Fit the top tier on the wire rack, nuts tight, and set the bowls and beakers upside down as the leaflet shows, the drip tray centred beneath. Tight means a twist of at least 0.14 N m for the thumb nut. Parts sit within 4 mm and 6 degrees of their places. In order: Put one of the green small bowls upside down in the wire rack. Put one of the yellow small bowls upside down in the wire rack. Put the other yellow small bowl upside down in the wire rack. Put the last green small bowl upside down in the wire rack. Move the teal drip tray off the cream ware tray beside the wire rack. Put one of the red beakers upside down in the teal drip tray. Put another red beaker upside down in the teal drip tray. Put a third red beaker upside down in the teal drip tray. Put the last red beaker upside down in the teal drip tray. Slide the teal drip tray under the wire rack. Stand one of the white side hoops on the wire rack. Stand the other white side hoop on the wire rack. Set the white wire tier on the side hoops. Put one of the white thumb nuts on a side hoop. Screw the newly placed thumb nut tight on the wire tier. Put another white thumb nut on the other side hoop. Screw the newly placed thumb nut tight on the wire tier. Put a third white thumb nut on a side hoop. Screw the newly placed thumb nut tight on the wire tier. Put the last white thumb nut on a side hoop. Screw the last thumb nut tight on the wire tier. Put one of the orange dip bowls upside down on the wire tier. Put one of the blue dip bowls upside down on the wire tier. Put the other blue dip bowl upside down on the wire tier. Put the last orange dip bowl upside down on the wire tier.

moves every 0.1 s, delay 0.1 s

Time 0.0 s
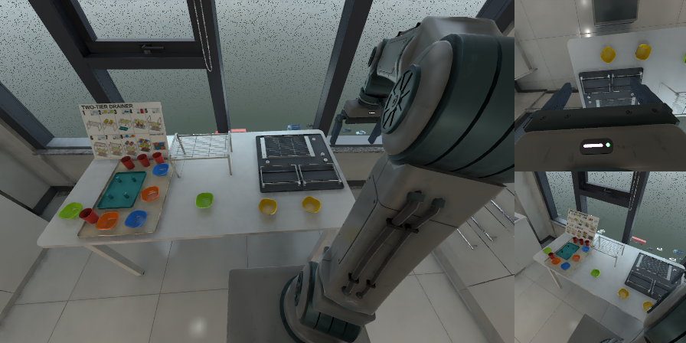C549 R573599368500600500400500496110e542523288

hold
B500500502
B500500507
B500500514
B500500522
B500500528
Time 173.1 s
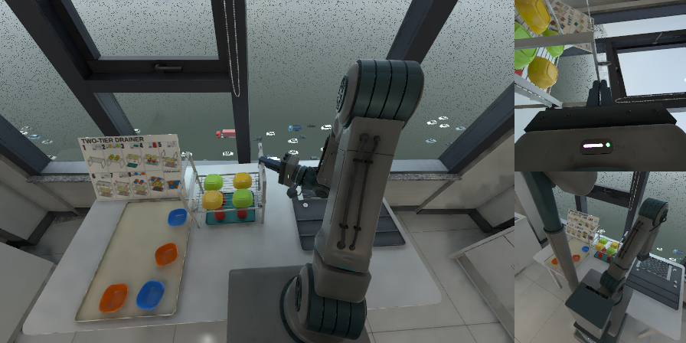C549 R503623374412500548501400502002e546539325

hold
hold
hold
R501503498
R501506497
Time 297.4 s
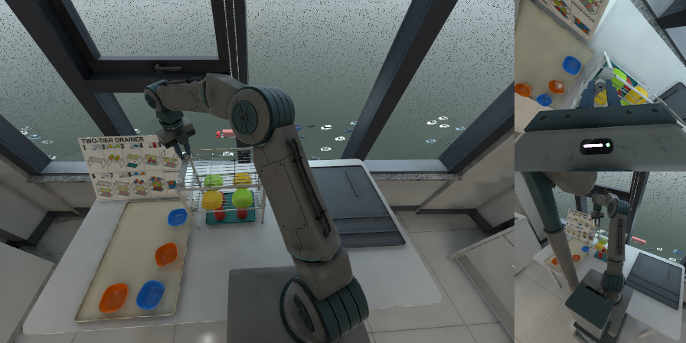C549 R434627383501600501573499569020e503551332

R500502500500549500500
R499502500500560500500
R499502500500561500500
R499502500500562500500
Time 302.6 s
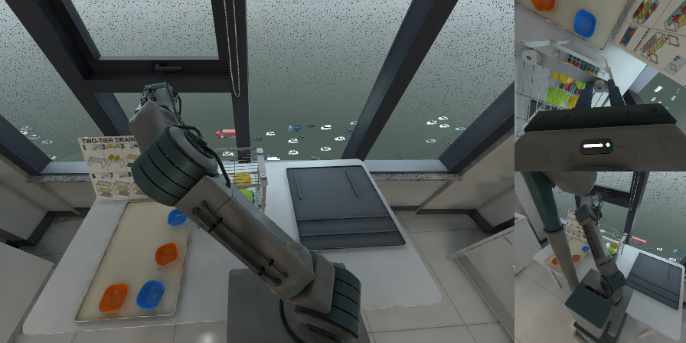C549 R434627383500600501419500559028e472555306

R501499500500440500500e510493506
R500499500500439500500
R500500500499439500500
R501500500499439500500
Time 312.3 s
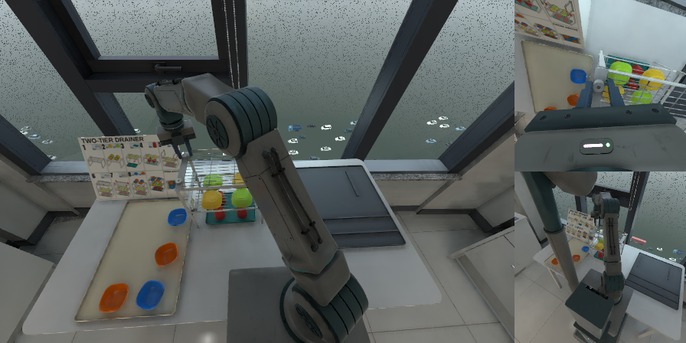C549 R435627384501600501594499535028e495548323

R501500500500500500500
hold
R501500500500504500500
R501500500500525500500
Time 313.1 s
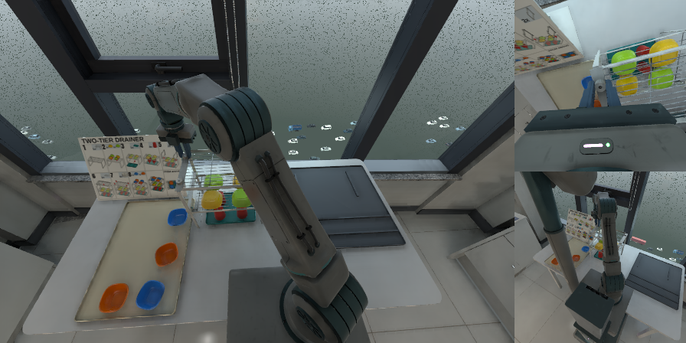C549 R435627384500600501595500467020e491548319

R500500500500561500500
R500500500500561500500e487502490
R500500500500561500500
R500500500500560500500
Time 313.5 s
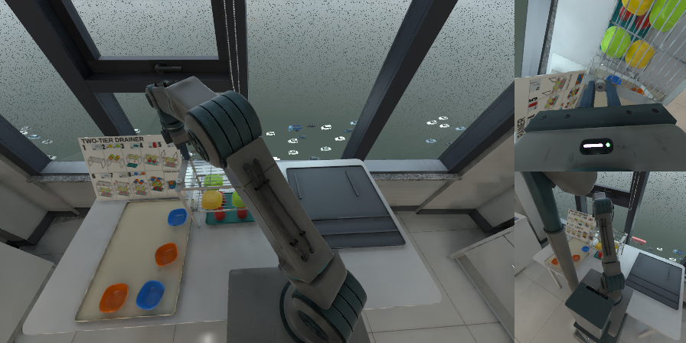C549 R435627384500600500533500406020e486549315

R500500501500560500500
R500500501501561500500
R500500501501561500500e487504490
R500500500500561500500
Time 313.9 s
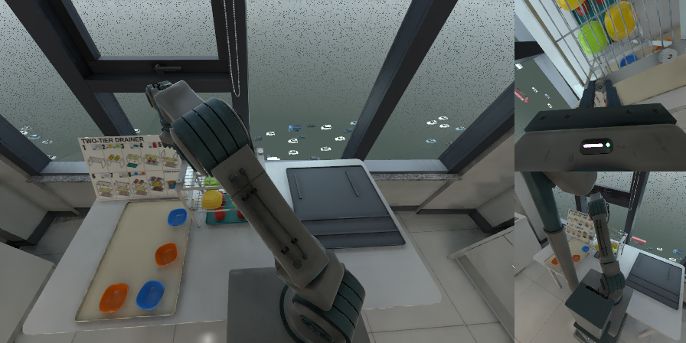C549 R435627384500600501447501415020e481550312

R500500500500561500500
R500500501501560500500
R500500501501560499500e487507491
R501500501501561500500
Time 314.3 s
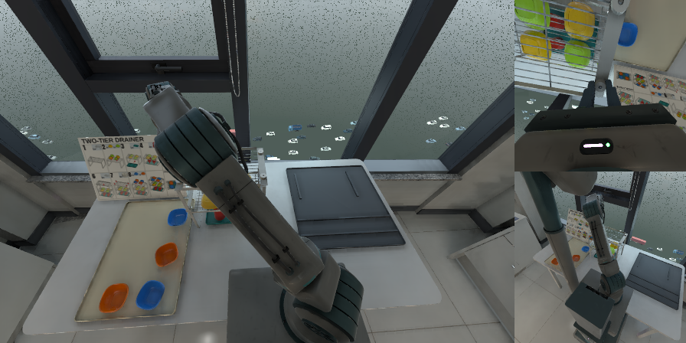C549 R435627384500600500400500499020e476553309

R501500500501561500500
R501500500500561499500e487509492
R501500500500560499500
R501500500501560499500
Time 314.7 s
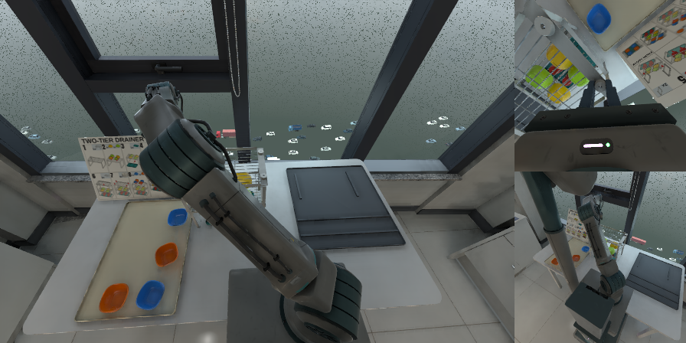C549 R435627384500600500437500578020e472556305

R502500500501561499500e487511492
R502501499500561499500
R502501499500561499500
R502501499500561499500
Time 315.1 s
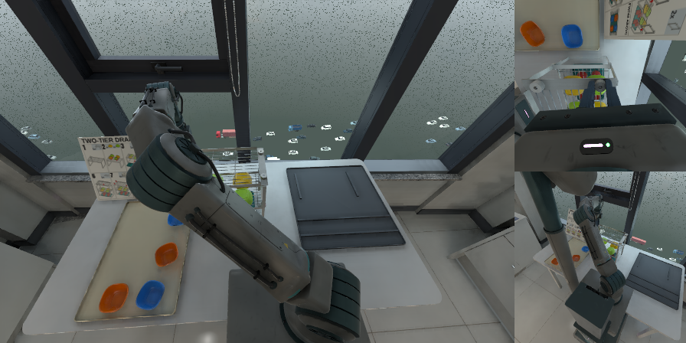C549 R435627384500600501510499599020e467560303

R501501499500561499500e487513493
R501501499500560499500
R501501498500556499500
R501501498500536499500
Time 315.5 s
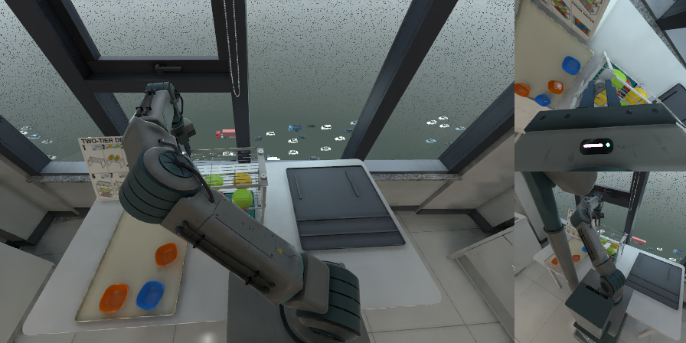C549 R435627384500600501588500547020e462565301

R501501498500514499500
hold
hold
R501501499500500500512
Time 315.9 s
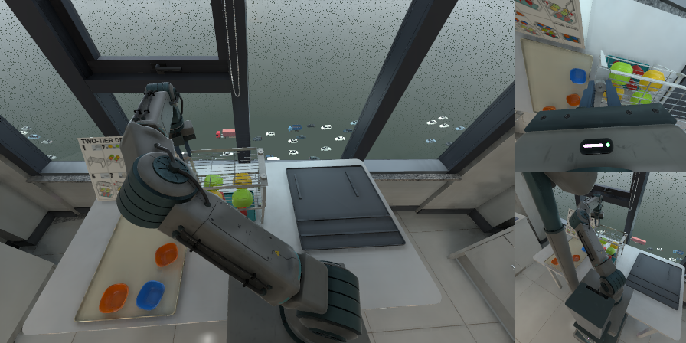C549 R435627384500600501594500535020e462565301

hold
hold
hold
hold
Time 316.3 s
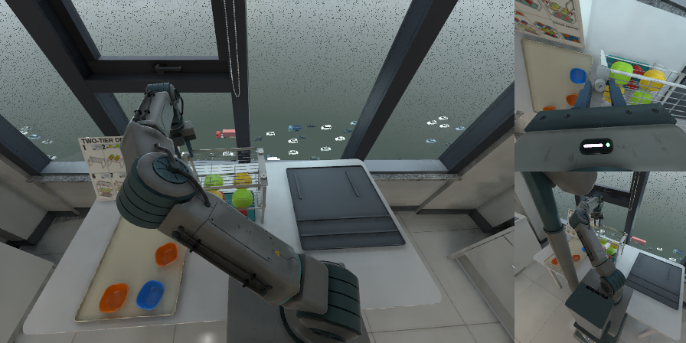C549 R435627384500600501594500535032e462565300

hold
R500495500
R500490500
R501488500e500500500
R501489500
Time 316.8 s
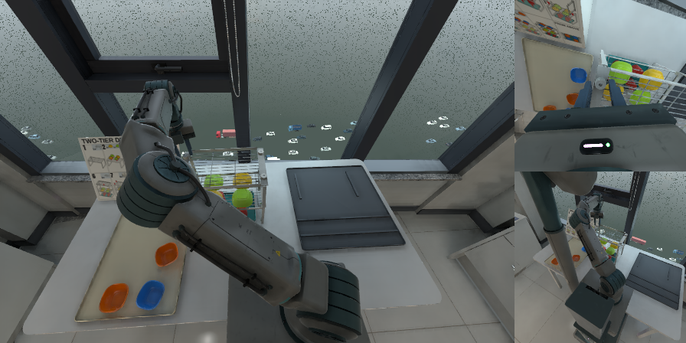C549 R435624384500600501594500535032e462565301

R500494499
R500497500
hold
hold
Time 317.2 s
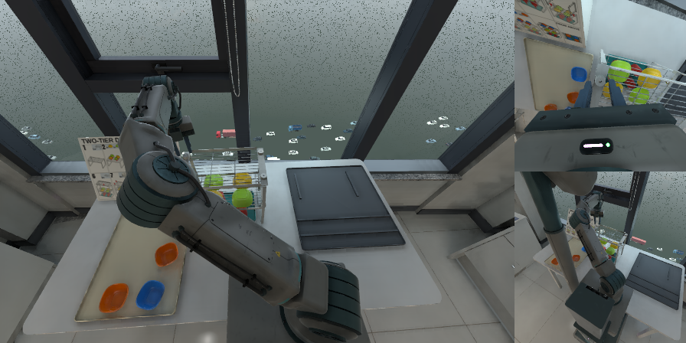C549 R435622384500600501594500535032e462564301

R500499500500496500540
R500496500500491500540
R500494500500485500540
R500492499500478501526
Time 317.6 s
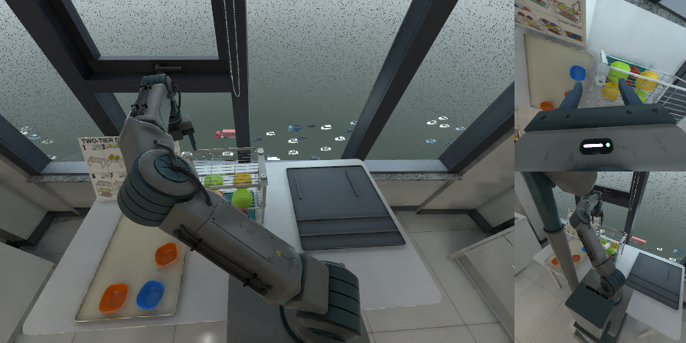C549 R435621384500600501586500551072e463563301

R499490498501470501500
R498489498501465501500
R497489498501462502500
R496489498501461502500e508490500
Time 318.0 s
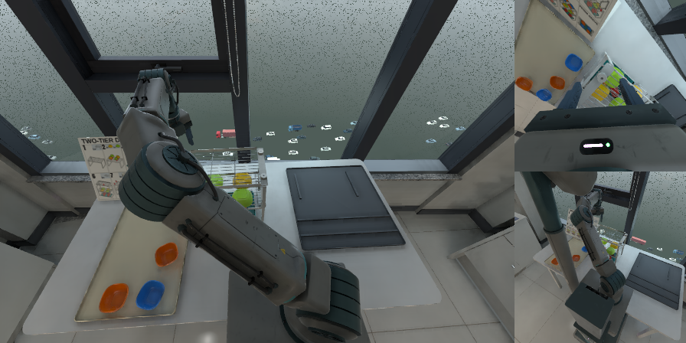C549 R434616383497600502549500587094e467558301

R496488497502461502500e507491499
R494488496502461501500
R493489495502461501500
R491490494503461502500
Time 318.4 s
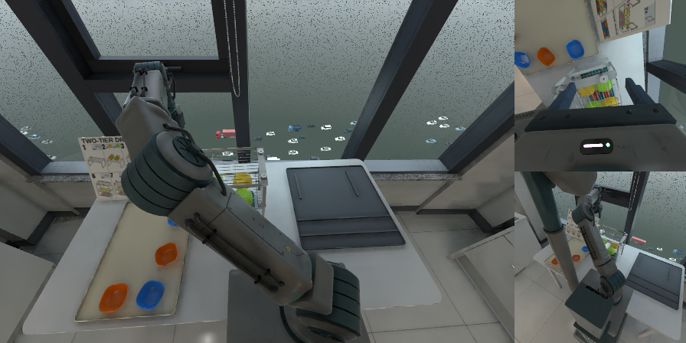C549 R432612381495600503500497600094e470554300

R489491492504461503500
R487491489504461503500
R484493487505461503500
R482495485506462504500
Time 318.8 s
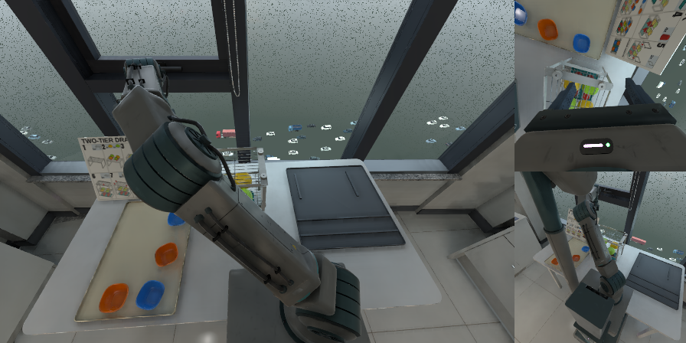C549 R426609377489599505446490583094e475549298

R478498480507462506500e508488487
R475502475508463508500e509487483
R470510467509464510500e512484479
R468516460511467513500
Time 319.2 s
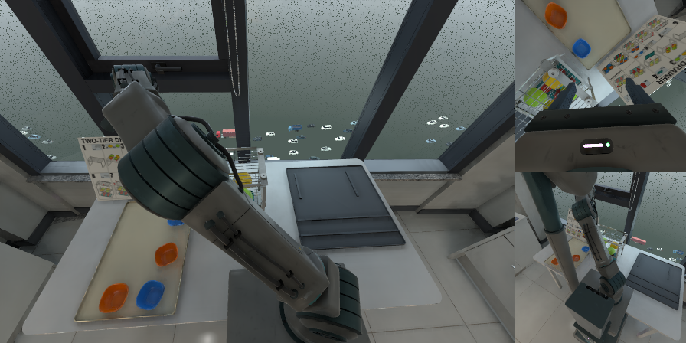C549 R413611365472596507411471535094e479543291

R469523455511473516500
R472528453511479517500
R478534453510485515500
R484538454510489513500
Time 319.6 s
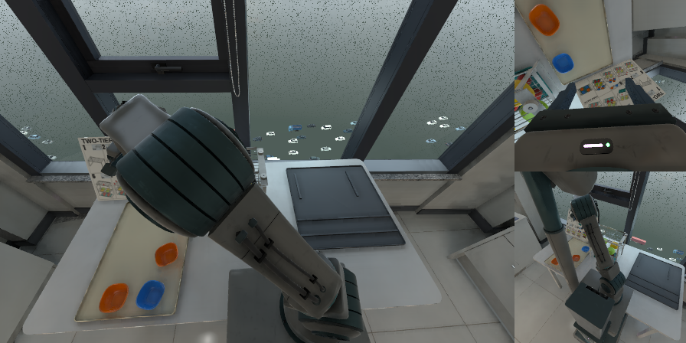C549 R403622347451587510413451505094e487536284

R491541456512492510500
R498541460514494506500
R503537468514495501500
R507532476514496497500
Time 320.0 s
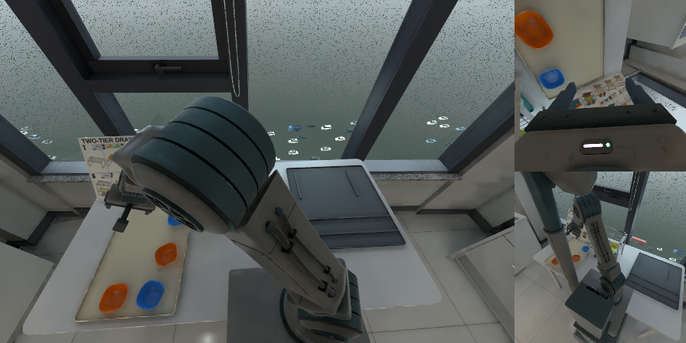C549 R402641329443579522418445484094e490534285

R511533478516496492500
R514537476518496488500e480509484
R519543473520494483500e472514472
R526546476521494479500e468518467
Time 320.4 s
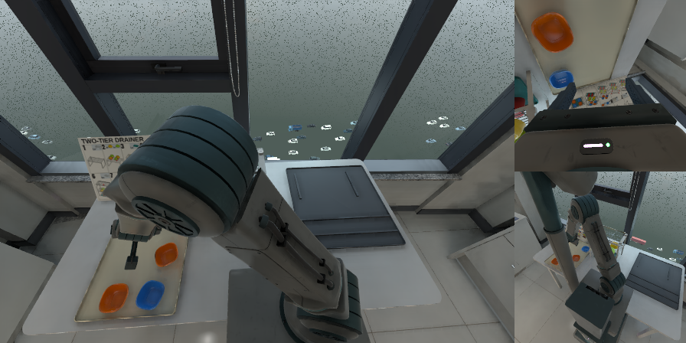C549 R409657319457581540411470465094e484537281

R527541481518494480500e471519471
R524533485513495483500
R518524491508497487500
R511515495505498492500
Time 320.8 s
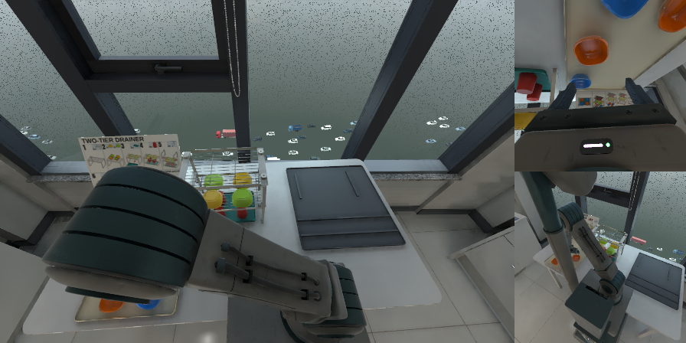C549 R418669314472581551410496457094e473545272

R505508498503499496500
R502503499
hold
hold
